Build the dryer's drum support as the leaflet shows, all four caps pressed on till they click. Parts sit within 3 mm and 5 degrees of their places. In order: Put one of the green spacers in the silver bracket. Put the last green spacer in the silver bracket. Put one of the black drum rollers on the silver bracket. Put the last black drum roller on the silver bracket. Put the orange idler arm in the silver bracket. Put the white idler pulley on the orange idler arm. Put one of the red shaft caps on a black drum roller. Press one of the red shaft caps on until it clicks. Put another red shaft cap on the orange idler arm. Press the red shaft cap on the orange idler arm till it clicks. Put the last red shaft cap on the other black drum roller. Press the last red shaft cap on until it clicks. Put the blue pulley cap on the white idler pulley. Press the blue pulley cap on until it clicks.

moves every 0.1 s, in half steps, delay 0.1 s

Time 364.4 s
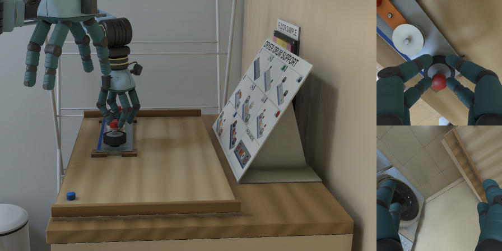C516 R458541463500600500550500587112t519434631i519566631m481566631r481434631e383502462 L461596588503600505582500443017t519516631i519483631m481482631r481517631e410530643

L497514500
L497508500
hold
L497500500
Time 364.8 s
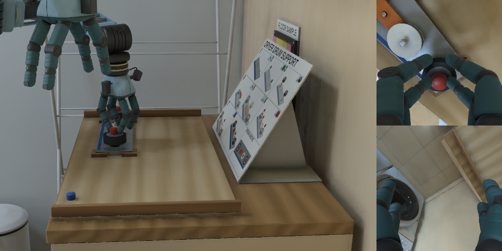C516 R458541463500600500550500587112t519434631i519566631m481566631r481434631e383502462 L461599588503600505582500443017t519516631i519483631m481483631r481518631e410530643

Lm500511496r500489497
hold
hold
Lm500511496
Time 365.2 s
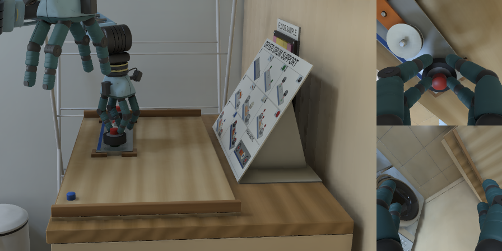C516 R458541463500600500550500587112t519434631i519566631m481566631r481434631e383502462 L461600588503600505582500443017t519516631i519483631m481483631r481518631e410530643

Lt500508500i500492500m500502497r500497497
Lm500501497r500498497
Lm500500498r500499498
Lm500499499r500500499
Lm500498499r500501499
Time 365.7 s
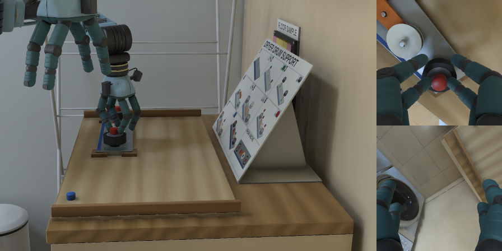C516 R458541463500600500550500587112t519434631i519566631m481566631r481434631e383502462 L461600588503600505582500443030t519523631i519477631m481482630r481519630e410530643

Lm500498500r500502500
L497494500m500497501r500503500
L497488500m500496502r500504501
L496480498r500504501
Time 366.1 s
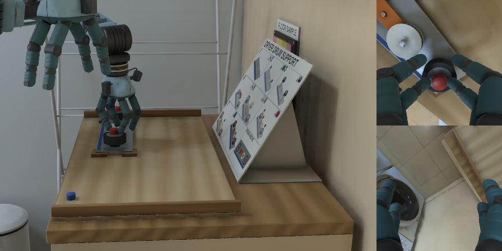C516 R458541463500600500550500587112t519434631i519566631m481566631r481434631e383502462 L461600588503600505582500443032t519524631i519476631m481479629r481520630e410530643

L496474498m500497501r500503501
L496476498
hold
hold
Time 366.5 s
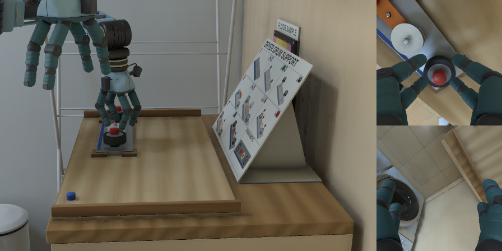C516 R458541463500600500550500587112t519434631i519566631m481566631r481434631e383502462 L460596588503600505582500443032t519524631i519476631m481476631r481524631e409530643

hold
hold
Lt500494500i500505500m500505500r500496500
hold
Lt500494500i500505500r500496500
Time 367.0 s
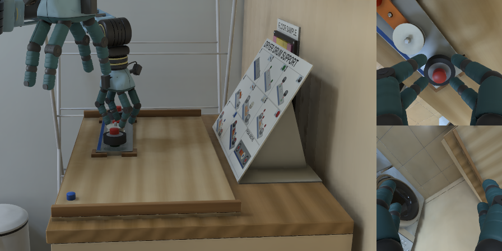C516 R458541463500600500550500587112t519434631i519566631m481566631r481434631e383502462 L460595588503600505582500443028t519522631i519477631m481477631r481523631e409530643

Lt500494500i500505500m500505500r500496500
Lt500494500i500505500m500505500r500496500
Lt500494500i500505500m500505500r500496500
Lt500494499i500505500m500505500r500496500
